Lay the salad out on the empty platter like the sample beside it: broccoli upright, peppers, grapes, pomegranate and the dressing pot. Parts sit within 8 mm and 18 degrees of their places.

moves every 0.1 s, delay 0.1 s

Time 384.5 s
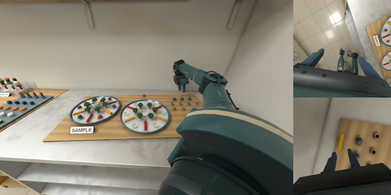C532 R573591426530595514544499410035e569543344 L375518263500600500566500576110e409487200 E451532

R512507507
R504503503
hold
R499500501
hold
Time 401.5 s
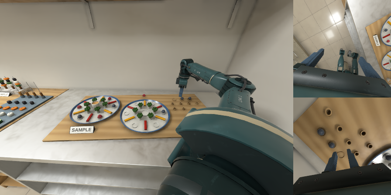C532 R563589405499600500463500407031e585543334 L375517263500600500566500576110e409487201 E451532

R511506512500503500500
R505503506
hold
R500500500
hold
hold
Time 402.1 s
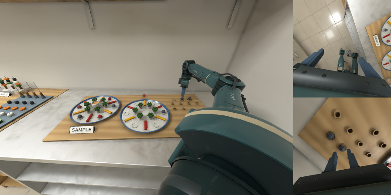C532 R569592411500600500456500410031e580543337 L375517263500600500566500576110e409487201 E451532

R500505499
R500511499
R500516499
R501518499
R500514500
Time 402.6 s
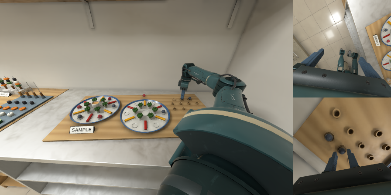C532 R568597411500600500456500410031e581543337 L375517263500600500566500576110e409487201 E451532

R500509500
hold
hold
hold
R500500500500500499497
R500500500500500499496
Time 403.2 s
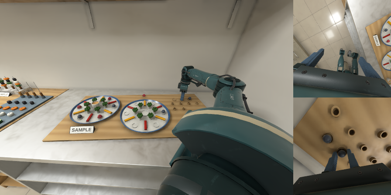C532 R569600411500600500456500410031e581544337 L375517263500600500566500576110e409487201 E451532

R500500500500500500497
hold
R500500500500500500497
hold
R500500500500500500497
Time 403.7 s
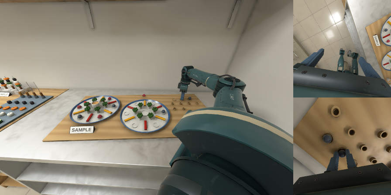C532 R569600411500600500456500410023e581544337 L375517263500600500566500576110e409487201 E451532

hold
R500496500
R500487500
R496475500500501500500
R490464498500502500500
R478464496500503500500
